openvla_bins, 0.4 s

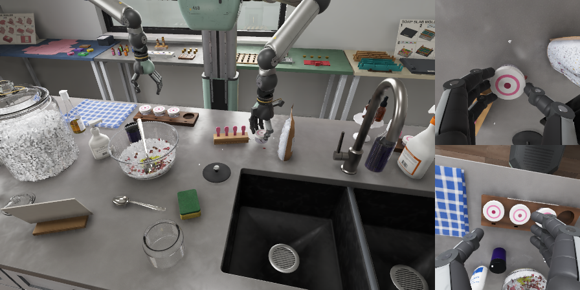R -330 -265 1232, 3 79 62, 100 -3 -1, 78, tips 0 -50 145, 23 46 147, 0 46 147, -23 47 147. L 185 -54 1083, 2 77 64, 40 58 -71, 53, tips 0 35 144, 23 -29 147, 0 -35 147, -23 -23 147. Base. Camera 1597, -3 -79 -62

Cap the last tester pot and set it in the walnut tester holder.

128 127 129 128 128 128 159 128 128 128 128 128 128 128 128 128 128 128 128 100 73 109 128 154 148 76 128 128 128 128 128 128 128 128 128 128 128 128 128 128 128
